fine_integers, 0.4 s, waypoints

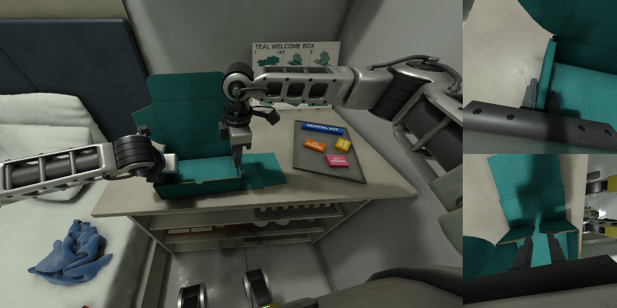R 423 -93 87, 0 0 -100, -100 3 0, 28. L 461 130 23, 50 3 -86, -6 -100 -7, 13. Base. Head -11 46. Camera 116 -16 415, 68 -14 -72, -20 -98 0
42285,-9286,8674,-21816,22593,-44,2753,46070,12959,2304,-29784,1222,-8029,1281,0,0,0,-1993,8002

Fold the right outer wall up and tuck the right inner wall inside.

41187,-14150,10335,-26798,16406,103,1639,46140,13224,148,-29474,1201,-7883,927,-2,0,3,-1979,7994
